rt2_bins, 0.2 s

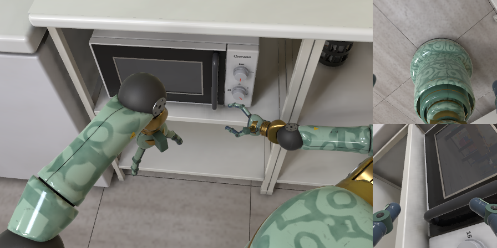R 474 -200 624, 92 32 -24, 37 -44 82, 52, tips 0 -31 96, 0 31 97. L 378 71 856, 0 0 -100, 0 -100 0, 83, tips 0 50 96, 0 -49 97. Camera 75 202 1430, 47 -31 -83, -61 -79 -5

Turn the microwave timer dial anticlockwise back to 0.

0 133 119 124 141 120 76 97 128 128 128 128 128 128 128 128 128 128 128 128 0 128 128 128 128 128 128
